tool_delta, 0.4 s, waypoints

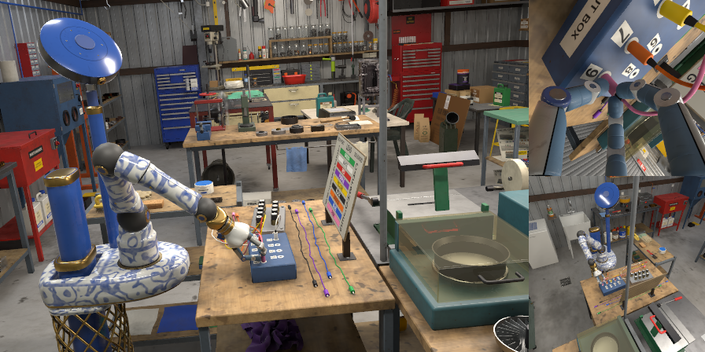R -58 692 1501, 65 73 22, 68 -68 26, 9, tips 0 -19 147, 9 3 143, -9 3 143. Base. Camera 1685, -2 27 96, 100 7 0

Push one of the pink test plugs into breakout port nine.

R500493508500500500501t500500500i483493488m517494490 B500500500
